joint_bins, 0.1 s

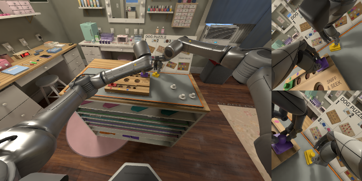R joints 85 50 -77 71 -102 52 -150, 784 -139 927, 4 1 -100, 97 26 4, 31, tips 15 27 134, 26 74 135, 6 74 135, -11 44 71. L joints 70 22 -53 95 34 -93 66, 722 -34 949, 6 -1 -100, -99 9 -7, 9, tips 16 -37 134, 26 -64 135, 6 -61 135, -11 -47 60. Torso joints 622. Camera 139 3 1323, 71 3 -70, 5 -100 0

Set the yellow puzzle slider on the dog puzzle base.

128 128 128 128 128 128 128 76 128 128 128 128 128 128 128 128 128 128 128 128 128 127 128 127 128 127 129 0 128 128 128 128 128 128 128 128 128 128 128 128 128
